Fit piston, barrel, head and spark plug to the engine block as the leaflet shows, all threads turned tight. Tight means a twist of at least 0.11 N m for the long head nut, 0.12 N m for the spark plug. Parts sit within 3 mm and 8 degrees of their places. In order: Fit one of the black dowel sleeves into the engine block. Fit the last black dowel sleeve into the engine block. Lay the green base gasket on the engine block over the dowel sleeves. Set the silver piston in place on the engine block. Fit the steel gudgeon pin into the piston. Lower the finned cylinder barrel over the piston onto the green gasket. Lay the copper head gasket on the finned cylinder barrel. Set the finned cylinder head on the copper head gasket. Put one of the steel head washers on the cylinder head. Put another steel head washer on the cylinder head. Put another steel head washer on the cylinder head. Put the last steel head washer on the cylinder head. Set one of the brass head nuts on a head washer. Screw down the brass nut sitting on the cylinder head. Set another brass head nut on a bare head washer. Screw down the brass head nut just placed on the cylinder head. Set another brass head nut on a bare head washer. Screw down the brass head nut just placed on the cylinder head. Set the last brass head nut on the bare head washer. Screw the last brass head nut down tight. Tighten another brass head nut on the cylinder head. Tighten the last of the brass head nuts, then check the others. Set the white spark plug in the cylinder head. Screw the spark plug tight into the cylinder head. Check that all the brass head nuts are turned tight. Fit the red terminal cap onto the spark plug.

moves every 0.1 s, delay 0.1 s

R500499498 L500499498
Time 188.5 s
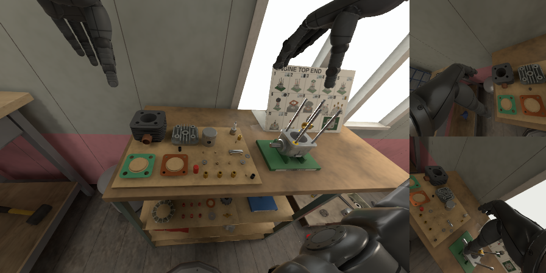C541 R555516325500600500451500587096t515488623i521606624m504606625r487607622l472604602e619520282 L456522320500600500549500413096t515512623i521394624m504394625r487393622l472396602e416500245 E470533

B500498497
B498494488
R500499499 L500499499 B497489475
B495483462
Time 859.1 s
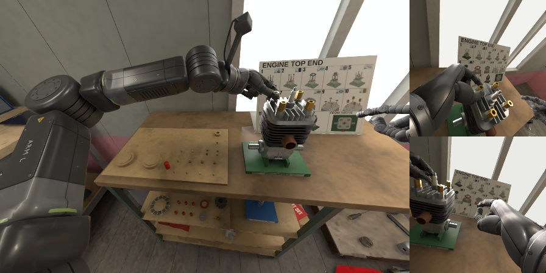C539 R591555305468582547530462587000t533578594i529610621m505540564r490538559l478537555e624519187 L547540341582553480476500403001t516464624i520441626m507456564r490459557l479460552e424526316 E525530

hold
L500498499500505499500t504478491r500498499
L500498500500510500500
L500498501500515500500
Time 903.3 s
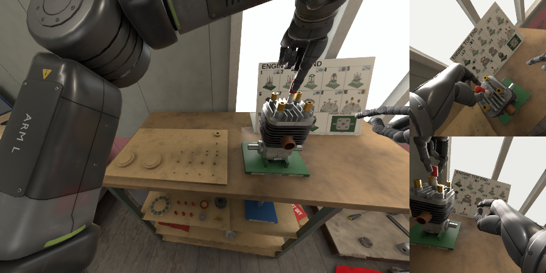C539 R591555306468582547530462587000t533578594i529610621m505540564r490538559l478537555e624519187 L556530333500600500456500410008t514469624i516437625m507455564r489457556l478458551e467499302 E525530

Lt501507500i499494500m500501507r500501504l500501504
Lt501503500i499498500m500501507l501502506
L498498499t501499500m500499506r501503504
L498489499m500500502r500502504l501500502
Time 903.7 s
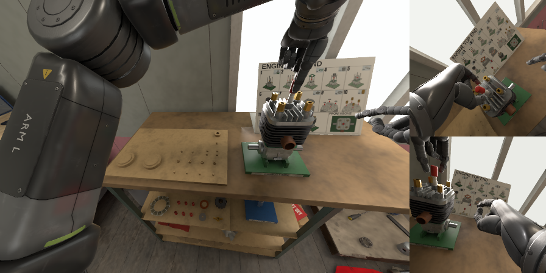C539 R591555306468582547530462587000t533578594i529610621m505540564r490538559l478537555e624519187 L556530333500600500456500410018t515477624i515430625m507457570r490458560l478460556e467499302 E525530

L498478499m500500502r500501504l501500502
L496470499
L491469500r500500502
L480472501
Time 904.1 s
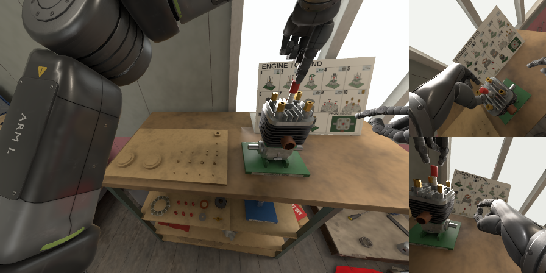C539 R591555306468582547530462587000t533578594i529610621m505540564r490538559l478537555e624519187 L555523333500600500456500410017t515476624i515431625m507457573r490460565l479460559e468497300 E525530

L468478503e477492498
L459483504e467493501
L456484504e465495502
L456484504e465497502
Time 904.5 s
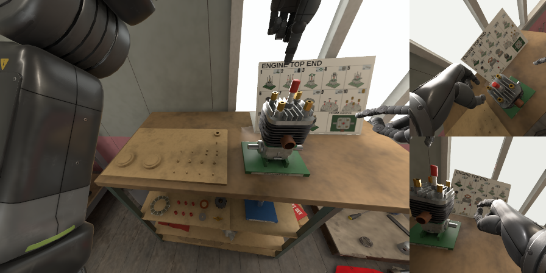C539 R591555306468582547530462587000t533578594i529610621m505540564r490538559l478537555e624519187 L545513334500600501456500410017t515476624i515431625m507457574r490460566l479460559e460494299 E525530

L458486504e468499501
L466488503e475500500
L475491502e483500500
L486495500
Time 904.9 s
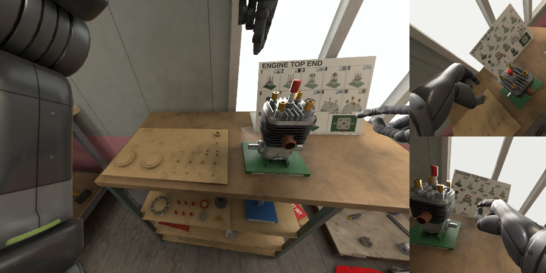C539 R591555306468582547530462587000t533578594i529610621m505540564r490538559l478537555e624519187 L529508335500600501456501410017t515476624i515431625m507457574r490460566l479460559e447493299 E525530

hold
L499499499
hold
hold
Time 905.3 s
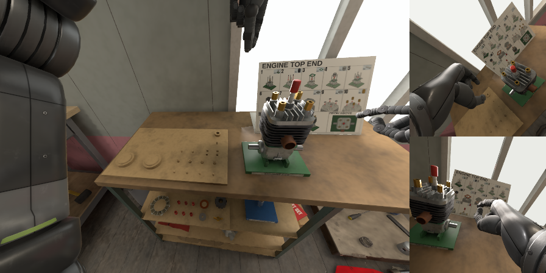C539 R591555306468582547530462587000t533578594i529610621m505540564r490538559l478537555e624519187 L526507335500600500456500410017t515476624i515431625m507457574r490460566l479460559e445493299 E525530

hold
hold
hold
hold
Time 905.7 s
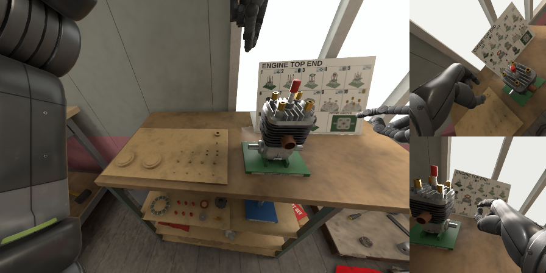C539 R591555306468582547530462587000t533578594i529610621m505540564r490538559l478537555e624519187 L526507335500600500456500410017t515476624i515431625m507457574r490460566l479460559e445493299 E525530

hold
hold
hold
hold
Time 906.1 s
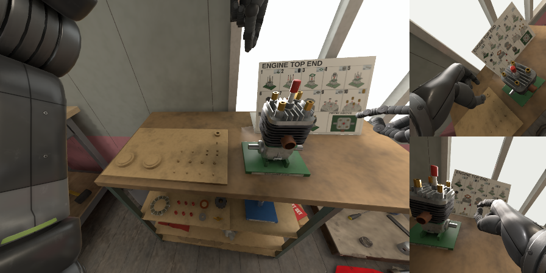C539 R591555306468582547530462587000t533578594i529610621m505540564r490538559l478537555e624519187 L526507335500600500456500410017t515476624i515431625m507457574r490460566l479460559e445493299 E525530

done
